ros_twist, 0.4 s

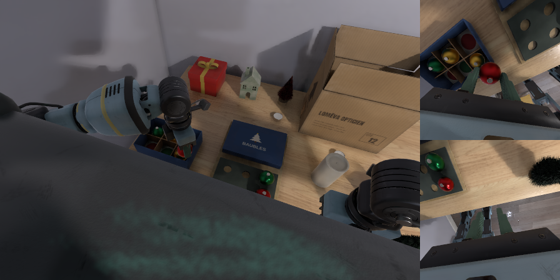R 275 -186 949, 0 -1 -100, 0 -100 1, 30. L 385 225 896, 0 -1 -100, -71 -71 0, 47. Base. Head 21 54. Camera 82 26 1430, 54 20 -81, 35 -94 0

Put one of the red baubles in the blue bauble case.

right_twist: {linear: {x: 0.000, y: 0.000, z: 0.000}, angular: {x: 0.00, y: 0.00, z: 0.00}}
right_gripper: {position: 0.030}
left_twist: {linear: {x: 0.029, y: 0.195, z: 0.001}, angular: {x: 0.00, y: 0.00, z: 0.00}}
left_gripper: {position: 0.044}
cmd_vel: {linear: {x: 0.000, y: 0.000}, angular: {z: 0.000}}
head: {pan: 0.00, tilt: 0.00}
